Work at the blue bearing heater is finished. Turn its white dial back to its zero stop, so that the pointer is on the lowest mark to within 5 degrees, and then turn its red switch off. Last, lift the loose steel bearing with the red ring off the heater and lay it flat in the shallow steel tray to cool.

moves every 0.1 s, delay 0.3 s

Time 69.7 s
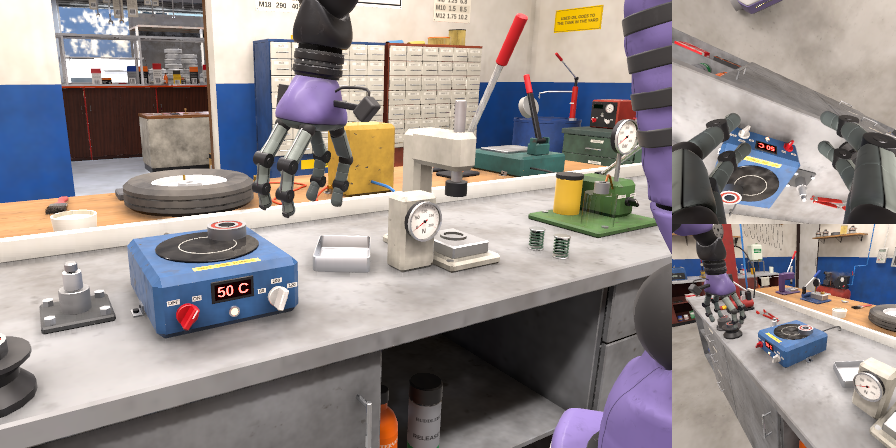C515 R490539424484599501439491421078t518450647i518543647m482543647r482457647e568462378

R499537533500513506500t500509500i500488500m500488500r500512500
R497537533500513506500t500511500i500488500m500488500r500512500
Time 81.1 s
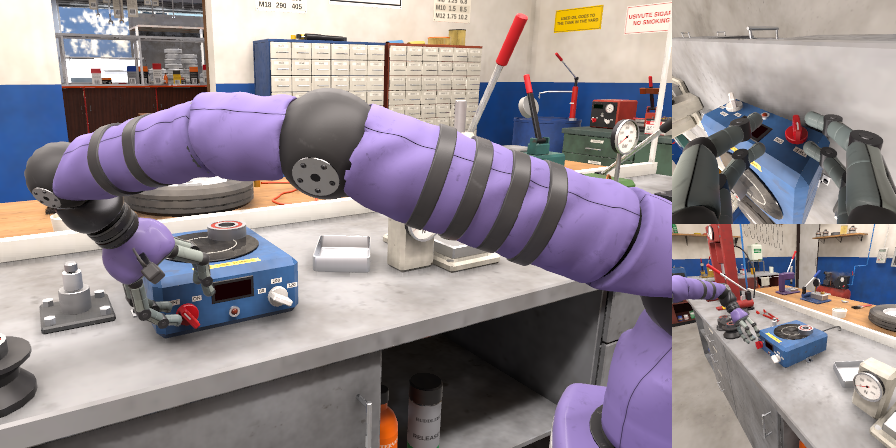C515 R446572435537579548428558461044t518470647i518530647m482530647r482470647e499510374

R500479500e500479500
R500482500e500480499
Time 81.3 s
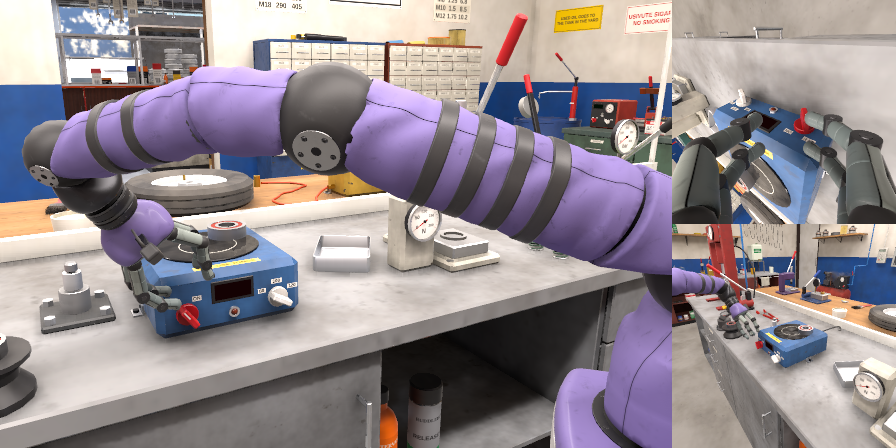C515 R446566435537579548428558461044t518470647i518530647m482530647r482470647e499505375

R500489500e499485499
Re500495499
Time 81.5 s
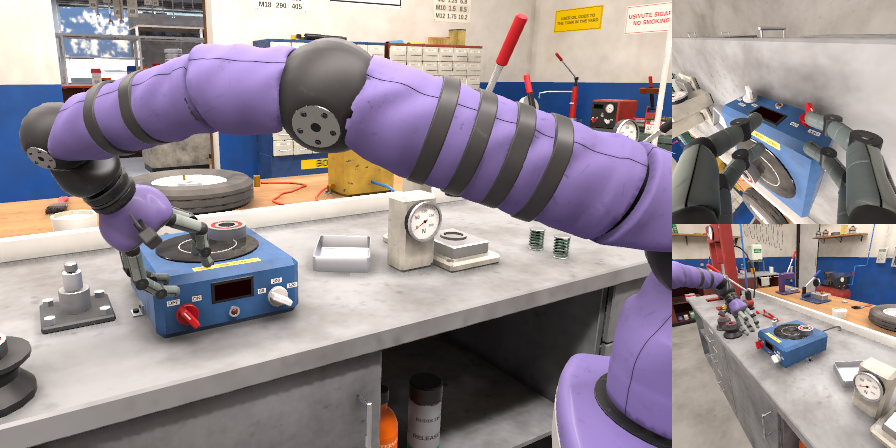C515 R446562435537579548428558461044t518470647i518530647m482530647r482470647e499500375

hold
hold
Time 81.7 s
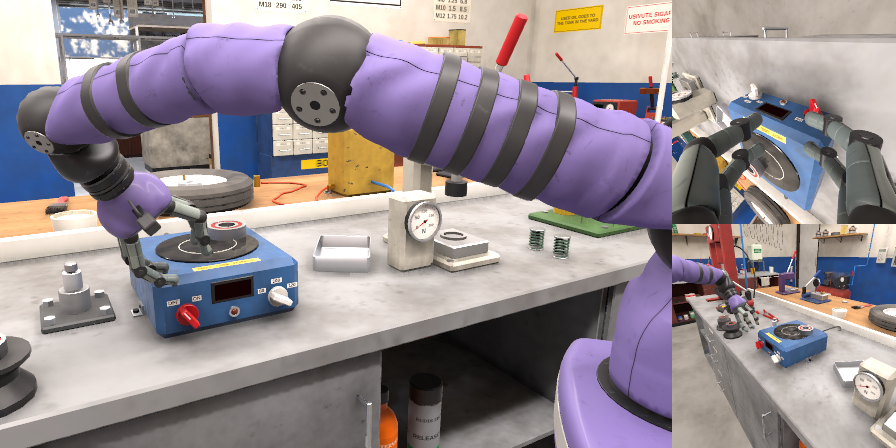C515 R446559435537579548428558461044t518470647i518530647m482530647r482470647e499496374

hold
hold
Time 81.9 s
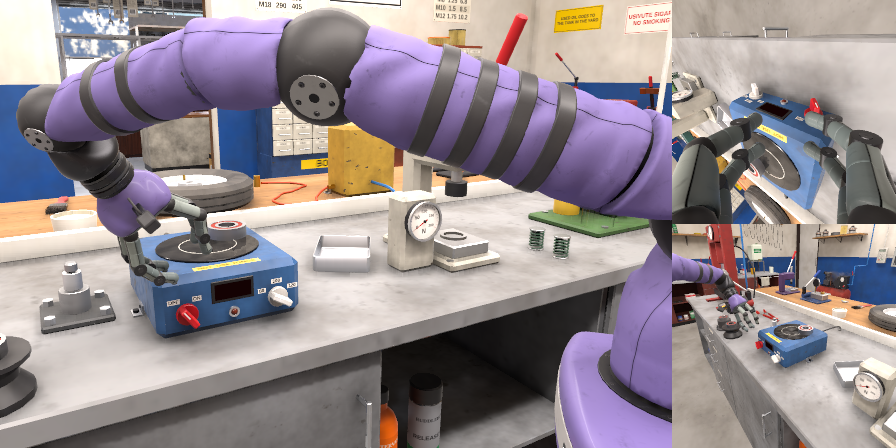C515 R446559435537579548429558461044t518470647i518530647m482530647r482470647e499497374

R502495511498498503500t500496500i500504500m500504500r500496500
R503489523496497507500t500490500i500509500m500510500r500490500
